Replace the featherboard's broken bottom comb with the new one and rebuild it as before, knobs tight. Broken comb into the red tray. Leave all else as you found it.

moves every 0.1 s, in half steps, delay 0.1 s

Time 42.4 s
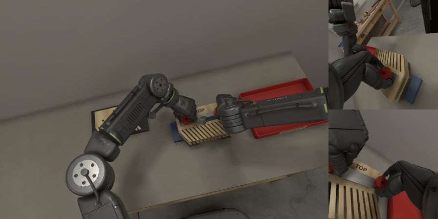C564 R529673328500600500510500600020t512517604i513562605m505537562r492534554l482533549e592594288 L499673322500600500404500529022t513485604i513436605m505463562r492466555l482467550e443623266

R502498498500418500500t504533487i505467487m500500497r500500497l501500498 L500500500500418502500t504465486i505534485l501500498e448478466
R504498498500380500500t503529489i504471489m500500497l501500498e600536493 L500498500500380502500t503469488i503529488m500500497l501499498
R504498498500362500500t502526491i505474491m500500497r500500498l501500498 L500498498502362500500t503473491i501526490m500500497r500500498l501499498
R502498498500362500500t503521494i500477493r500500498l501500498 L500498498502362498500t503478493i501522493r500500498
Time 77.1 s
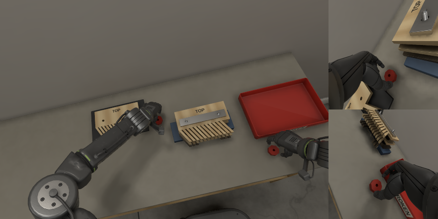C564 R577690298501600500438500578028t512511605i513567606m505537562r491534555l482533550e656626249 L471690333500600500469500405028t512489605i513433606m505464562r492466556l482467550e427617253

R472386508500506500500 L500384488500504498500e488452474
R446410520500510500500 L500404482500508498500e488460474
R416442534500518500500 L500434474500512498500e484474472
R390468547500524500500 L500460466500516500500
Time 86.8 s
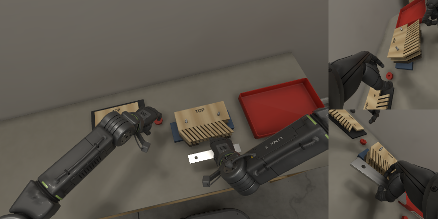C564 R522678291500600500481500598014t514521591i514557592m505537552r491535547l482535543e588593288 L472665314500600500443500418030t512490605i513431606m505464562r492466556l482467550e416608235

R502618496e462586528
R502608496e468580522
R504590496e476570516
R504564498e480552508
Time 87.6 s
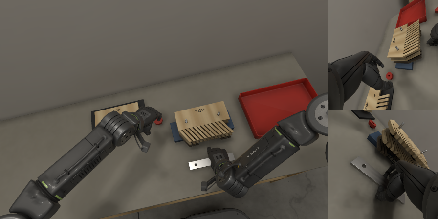C564 R522704290500600500481500598014t514521591i514557592m505537552r491536547l482535543e579613294 L472665314500600500443500418030t512490605i513431606m505464562r492466556l482467550e416608235

Rt500498500i500502500
Rt500498500
Rt500498500i500502500
Rt499497500i499504500
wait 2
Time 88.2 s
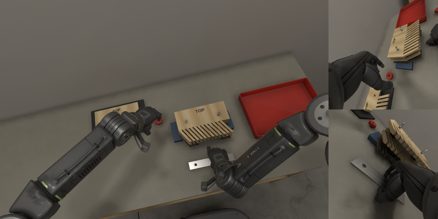C564 R522704290500600500481500598020t513517591i514562592m505537552r492534547l482535543e579613294 L472665314500600500443500418030t512490605i513431606m505464562r492466556l482467550e416608235

Rt500498500i500502500m500500502r500500501l500500501
R502496498t500497500i500503500m500500505r500498502l501498502
R502490498m500498506r500499505l500499504
R502476498t499496500i499505500m500499506r500500504l500499503
R502460498m500500505r500500503
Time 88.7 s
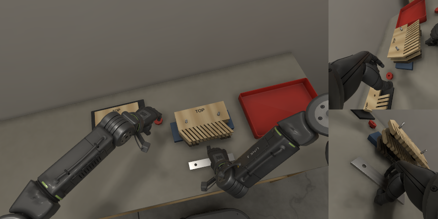C564 R522704290500600500481500598025t513513591i513565592m505537557r492533550l482533545e579613294 L472665314500600500443500418030t512490605i513431606m505464562r492466556l482467550e416608235

R502454498r500500502l500500501
R502456498t501499500r500500502l500500501e512466494
R502470498m500500501r500500502l500500501e506474494
Rl500500501
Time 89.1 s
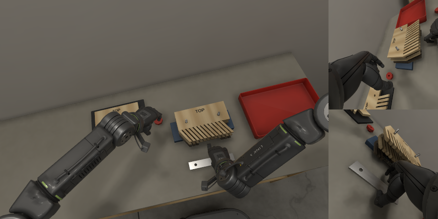C564 R522697290500600500481500598030t512510591i513569592m505537562r492533553l482533547e581609293 L472665314500600500443500418030t512490605i513431606m505464562r492466556l482467550e416608235

Rr500500501l500500501
Rl501500501
Rl501500501
Rl500500501
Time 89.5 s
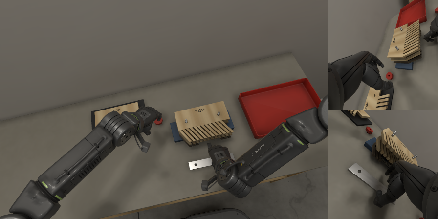C564 R522696290500600500481500598030t513510591i513569592m505537562r492533555l482533549e582607293 L472665314500600500443500418030t512490605i513431606m505464562r492466556l482467550e416608235

Rr500500501l500500501
Rt500499503i499502504
Rt501493509i499509510
Rt501486512i500515512
Rt499482509i501514508
Rt500487504i501510502
Rt499493500
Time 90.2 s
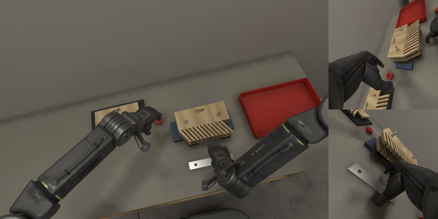C564 R522696290500600500481500598051t514497603i512585604m505537562r492533556l482533550e581607293 L472665314500600500443500418030t512490605i513431606m505464562r492466556l482467550e416608235

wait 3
Rt500499500
hold
R502490500500500502500
R502476500500500506500t500501500i500497501
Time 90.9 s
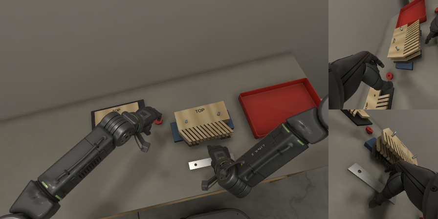C564 R522696290500600500481500598061t513489603i512589604m505537562r492533556l482533550e581607293 L472665314500600500443500418030t512490605i513431606m505464562r492466556l482467550e416608235

R502450500500502510500t500503501
R504426498498502514500t500502501i500496502
R506406498498500516500t500504501i500496501e560442480
R506394500496500520500t500506502i500491502r500501499e572438474 L504498498
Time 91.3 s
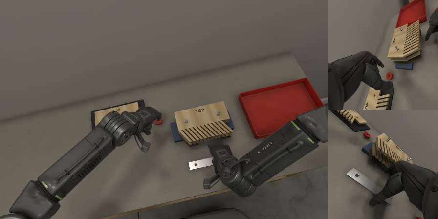C564 R522688290495600500481499598057t513492604i512586605m505537562r492533556l482533550e585603292 L472665314500600500443500418030t512490605i513431606m505464562r492466556l482467550e416608235

R512400512496500520500t500503500i500498500r500501500e580444470 L506500500498494496500
R520416528496500522500t500503500e590464470 L512502502498488492500t500499500i500501500
R530442552496500520500t500507501i500501500m500500499r500500499 L518506508496478486500t500496500i500503500
R540466572496500520500t500502500i500505498m500500501r500499500 L524508512496470482500t500499500i500501500
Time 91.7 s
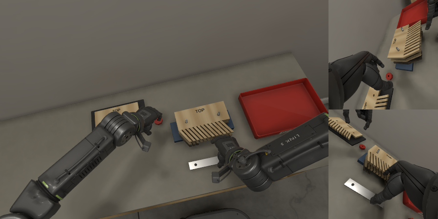C564 R523673293484599498481499598048t513497605i513578607m505537562r492534556l482533550e597595288 L473666314502600499446501416029t512489605i513432606m505464562r492466556l482467550e416608235

R548484586496502520500t500504500i500499499 L528510514496462478500t500496500i500504500
R553496594496502520500i500497498m500500501 L530510516496458474500t500501500i500500499
R555500596498502520500t499503499i500496498e586534476 L532512514496456474500i500500499
R555500598498500520500t499503500i500498498e574530476 L532510514496456472500t500501500i500499500e512500520
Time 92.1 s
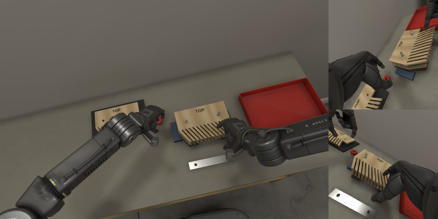C564 R529670306473596495482500598041t513501605i513574607m505536563r492533555l482533550e613597284 L477667317515599498464504407026t513487605i513435605m505464562r492466556l482467550e417608237

R555498598498500520500t500504500e566540478 L532510514496456472500
R555498598498500520500t500504500i500496500r500501500e562546480 L532510514494456472500
R552502592498502520500i500495500e548542484 L528514514494456472500
R548506584498502520500t500503500i500495500 L526516512494456472500
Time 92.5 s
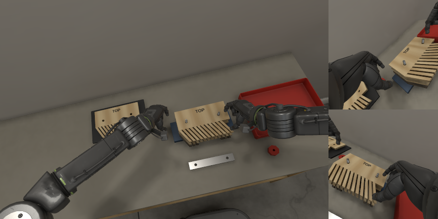C564 R537670321463593493482500598036t513506605i513571605m505536563r492534555l482533550e624603281 L482669319529596501488505401027t512488605i513434605m505464562r492466556l482467550e419608240

R538512566498502516500t500504500i500496500 L520520508496458474500
R524518544498500512500 L512524504496458476500
R514520524500500508500t500504500 L506524500496464478500
R506520510500500506500i500496500 L502520500498472482500
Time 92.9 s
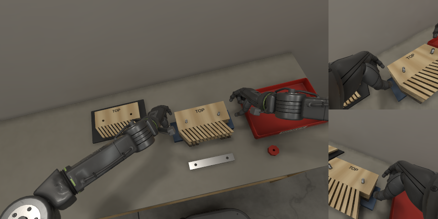C564 R542672332455589492482500598030t513509605i513567605m505536563r492534555l482533550e629607279 L486672321541591506511502401027t512488605i513434605m505464562r492466556l482467550e419612242

Rt501508499i501491499m500500498r500500499l500500499 L500514498
Rt500501500i500501500m500500499r500499500l500500501 L500506498500492494500
L500502498500496498500
Rm500500501
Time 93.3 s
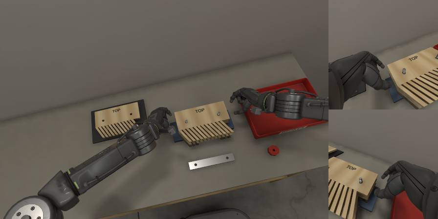C564 R543674333454588492482500598023t513514604i513563605m505537562r492534555l482533550e630610279 L486674321546588510521500402027t512488605i513434605m505464562r492466556l482467550e419616242

hold
Rr500501500
hold
hold
hold
R498498496 L500498496
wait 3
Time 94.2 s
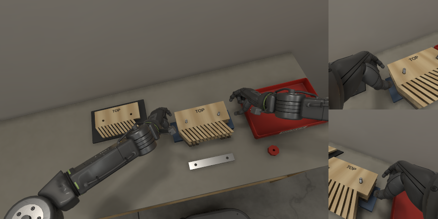C564 R543674333454588492482500598027t513512605i513567605m505536562r492534556l482533551e630610279 L486675321546588510521500402027t512488605i513434605m505464562r492466556l482467550e419616242

L500500498
hold
R500500498
R500502498 L500502498
R498510498 L500508498
R496520498 L502518500
R494532496 L504530500
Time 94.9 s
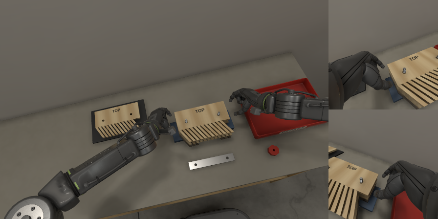C564 R542675333454588492482500598027t513512605i513567605m505536562r492534556l482533551e629610280 L486675321546588510521500402027t512488605i513434605m505464562r492466556l482467550e418617242

R492536496 L508534500
R490530496 L510528500
R486518496 L512516502
R486508496 L514508502e512498516
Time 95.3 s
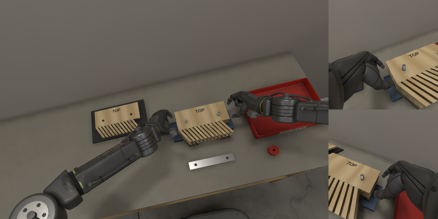C564 R541680332454588492482500598027t513512605i513567605m505536562r492534556l482533551e628613281 L487680322546588510521500402027t512488605i513434605m505464562r492466556l482467550e419619244

R484502494 L516502500e510496514
R486500494 L516500500
R486498494 L514498500
R490494496 L512494500
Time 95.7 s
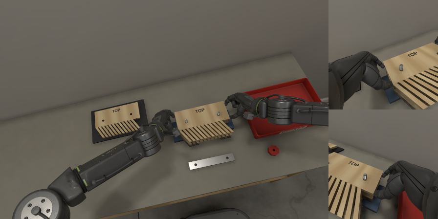C564 R539681332454588492482500598027t512512605i513567605m505536562r492534556l482533551e627614282 L489681322546588510521500402027t512488605i513434605m505464562r492466556l482467550e420619246

R490486496 L510486500
R492468496t504500500 L508468498t503500500
R492452496t505500500e494464496 L508452498t505501500i502500500
R494442494t506500500i502499500e494460494 L508442498t506501500
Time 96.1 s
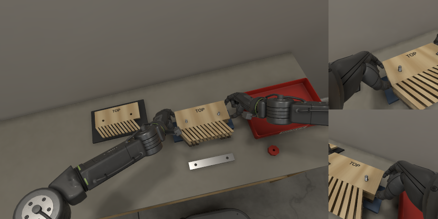C564 R538680332454588492483500599027t509512604i511567605m505536562r492534556l482533551e626614282 L489680322546588510522500402027t509488604i511434605m505464562r492466556l482467550e421619246

R494446494t507500500i503499500 L508446498
R494462494t508500500 L508462498500502500500t507501501i503500501
Rt508500501 Lt508501501
Rt509500501
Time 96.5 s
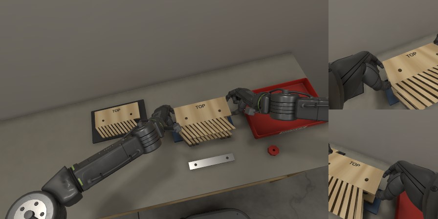C564 R538672332454588492483500599027t509512604i511567605m505536562r492534556l482533551e627608281 L489672322546588510522500402027t509488604i511433605m505464562r492466556l482467550e420615245

Rt509500501i503498501 Lt509501500i503500500
Rt510500501i504498501 Lt510501500i504500500
Rt511500501
R492498492 L508498494t511502501
R494498482t511500500 L512498484i503501501
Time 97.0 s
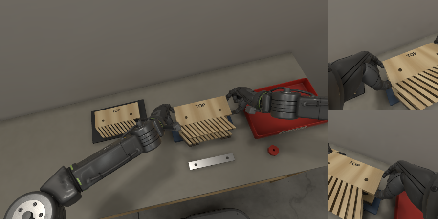C564 R539671332454589492483500599027t510512605i512567605m505536562r492534556l482533551e627608281 L489671323545589510522500402027t510487604i512433605m505464562r492466556l482467550e420614245

R496498466 L514498468
R500498442t512500499 L520498444t511501500e488502484
R506498416 L524498420t512501500i503500500e482502474
R509498392 L527498396e478504466
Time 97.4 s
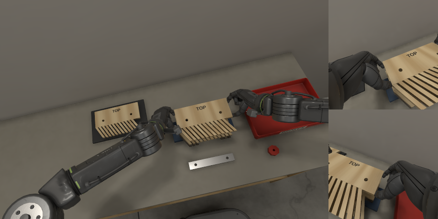C564 R539671329454589492483500599027t510512604i512567606m505537562r492534556l482533551e629608279 L490671319545589510522500402027t511488605i512434606m505464562r492466556l482467550e419614243

R511500376t513500500 L531502380t512501500e478510464
R513508372 L531510376t512501500
R511522380t513501500 L531524384
R507546402t514501501 L527546404t513501500
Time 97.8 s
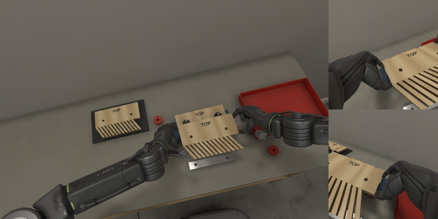C564 R542671312454589493483499599027t511511604i513566606m505537562r492534556l482533551e637611274 L493671303545589510522500402027t511488604i513434605m505464562r492466556l482467550e415616236

R504570426e510548500 L522570428
R498594452i503499500e494560514 L518594456e502556514
R494608470498500502500t515501500e486562522 L514608476t514500500e510564518
R492606482 L512606488e512562522
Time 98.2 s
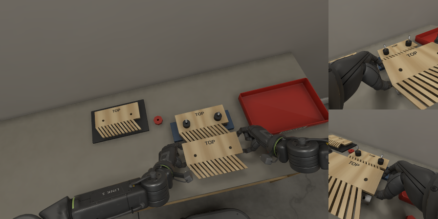C564 R545680300454589493483499599027t511511605i513566605m505537562r492534556l482533551e640618272 L495680290545589510522500402027t511488604i513434605m505464562r492466556l482467550e413622234

R492594488t515501499 L512594492e516558522
R492572490 L512572494e510542518
R492550492t516502499 L510550496t515500500
R490530494 L510530496
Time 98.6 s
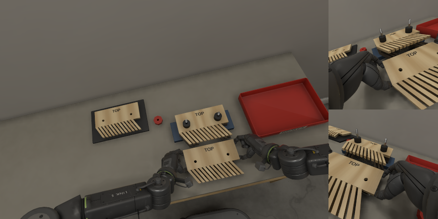C564 R545695299454588492483500599027t511512604i513566605m505537562r492534556l482533551e638627274 L495695289545589510521500402027t511488604i513433605m505464562r492466556l482467550e414631236

R492516494i502499500 L508516498
R496508496t516502500 L506508498
R502504496 L500504496t515500499
R510504498t517502499 L492504494t515500499i502500501
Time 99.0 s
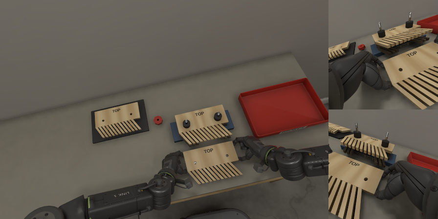C564 R545699298454588492483500599027t512512604i513567605m505537562r492534556l482533551e638629275 L495699289545589510521500402027t512488605i513433605m505464562r492466556l482467550e415633236

R516504500t516502499 L484504492
R522504500i500499500 L478504492
R522504502i498500500 L478504492i498500500
R518502500t504500500i498501500 Lt507500500i498500499
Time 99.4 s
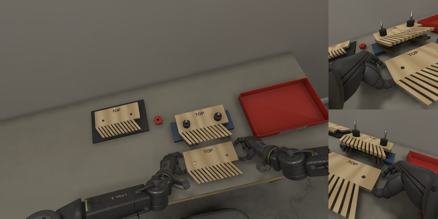C564 R547700299454588492482500598025t522513604i515566605m505537562r492534556l482533551e640630273 L493700288546588510521500402027t521488604i515433606m505464562r492466556l482467550e413633233

R510500500 Lt503501500i498500499
Rt493499501 Lt494500501
Rt488499501 Lt487500501
Lt489500501
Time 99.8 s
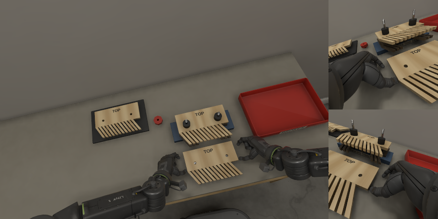C564 R549700299453588492483500599026t525513604i513567605m505537562r492534556l482533551e641630271 L491700288546588510521500402028t526489604i513433605m505464562r492466556l482467550e412633231

Rt492500500 Lt492500500
R500496500500498500500 L500494500500502500500
R498484502502494498500 L500484502500506502500
R496468506504488496500 L502466506502512506500
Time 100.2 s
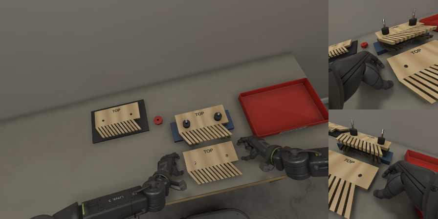C564 R549700299453588492483500599026t513512605i513567605m505537562r492534556l482533551e641630271 L491700288546588510521500402027t514488605i513433605m505464562r492466556l482467550e412633231

R492440510506480490500e504468498 L504442512502520510500e500448508
R488416514508472488500 L506418518504530514500
R486398516508466484500 L508398522504536518500
R484388518510460482500e494424500 L508388526504540520500
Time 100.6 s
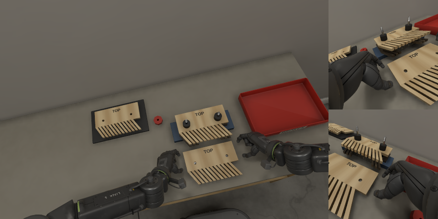C564 R548693301458590490474498597026t513512605i513567605m505537562r492534556l482533551e642625271 L491693289543590506512501401028t513488605i513433605m505464562r492466556l482467550e412627232

R480388522510458482500 L510388530504542522500
R474396530512458482500 L512396538504544522500e522414516
R464416544512458482500 L518416554504544522500
R454440560512458482500 L522440572504544520500
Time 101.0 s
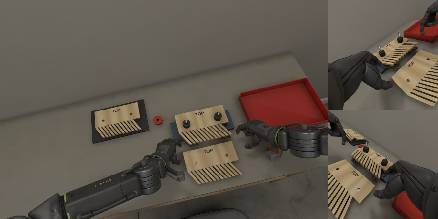C564 R546677304469594487454497589026t513512605i513567605m505537562r492534556l482533551e640613271 L492677294533594500490504401028t513489605i513433605m505464562r492466556l482467550e414612233

R442466576510458482500 L526464592504544520500
R436484588510458482500 L531484604504542520500
R434498588510460484500 L531496606504542520500
R440504582510464486500 L529506598504538518500
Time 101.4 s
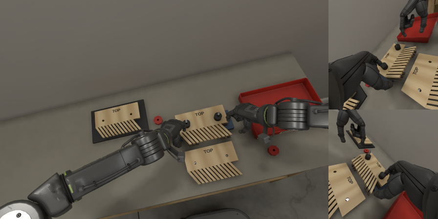C564 R538669315482598487435498576026t513512605i513567605m505537562r492534556l482533551e629603278 L495669307521598495466502406028t513488605i513433605m505464562r492466556l482467550e422603243

R452508562510472488500 L524508576504530514500
R466508544508480492500 L518510552504522510500
R480506522 L510506528
R492504508502494498500
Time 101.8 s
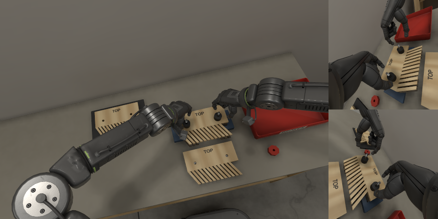C564 R530670327491599489423500563026t513512605i513567605m505537562r492534556l482533551e617604285 L499670320511599493449500414028t513488605i513433605m505464562r492466556l482467550e431603253

hold
R500500498
hold
hold
